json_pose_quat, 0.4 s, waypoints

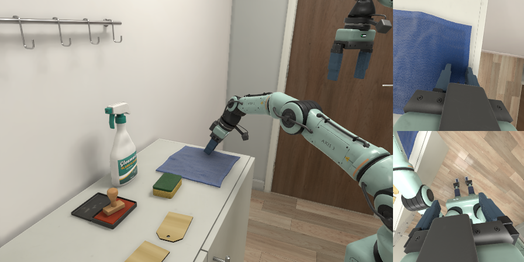R 296 27 374, 0 0 -100, 0 -100 0, 94. L 652 279 25, 35 33 -88, 68 -73 0, 36. Camera -277 728 500, 86 -36 -36, -38 -93 2
{"right": {"position": [0.296, 0.027, 0.374], "rotation": [0.000, -1.000, 0.000, -0.001], "gripper": 0.094}, "left": {"position": [0.652, 0.279, 0.025], "rotation": [0.091, -0.902, -0.355, -0.228], "gripper": 0.036}}

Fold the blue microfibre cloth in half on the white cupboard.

{"right": {"position": [0.296, 0.027, 0.375], "rotation": [0.000, -1.000, 0.000, 0.000]}, "left": {"position": [0.651, 0.279, 0.013]}}
